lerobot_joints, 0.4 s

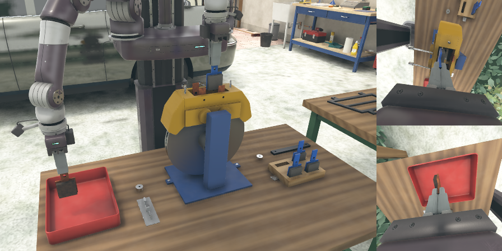R joints 38 58 32 64 0 26 -130, 412 -469 873, 0 0 -100, -100 -2 0, 5. L joints -29 6 31 103 -2 43 -59, 354 31 1128, -3 4 -100, 100 1 -3, 5. Torso joints 850. Base. Camera 1196 -398 1377, -82 33 -46, 37 93 1
{"right_j1.pos": 38.5, "right_j2.pos": 57.7, "right_j3.pos": 31.8, "right_j4.pos": 63.8, "right_j5.pos": 0.0, "right_j6.pos": 26.2, "right_j7.pos": -129.7, "right_grip.pos": 5, "left_j1.pos": -28.9, "left_j2.pos": 5.7, "left_j3.pos": 31.5, "left_j4.pos": 102.7, "left_j5.pos": -1.9, "left_j6.pos": 42.5, "left_j7.pos": -58.9, "left_grip.pos": 5, "t1.pos": 849.9, "forward.pos": 0.0, "left.pos": 0.0, "turn_left.pos": 0.0}

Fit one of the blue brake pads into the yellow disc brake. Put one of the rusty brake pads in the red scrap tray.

{"right_j1.pos": 38.5, "right_j2.pos": 67.7, "right_j3.pos": 30.5, "right_j4.pos": 56.9, "right_j5.pos": 0.0, "right_j6.pos": 24.3, "right_j7.pos": -129.7, "right_grip.pos": 0, "left_j1.pos": -28.3, "left_j2.pos": 5.2, "left_j3.pos": 33.2, "left_j4.pos": 104.6, "left_j5.pos": -1.9, "left_j6.pos": 39.5, "left_j7.pos": -59.5, "left_grip.pos": 0, "t1.pos": 850.2, "forward.pos": -0.1, "left.pos": 0.0, "turn_left.pos": 0.0}
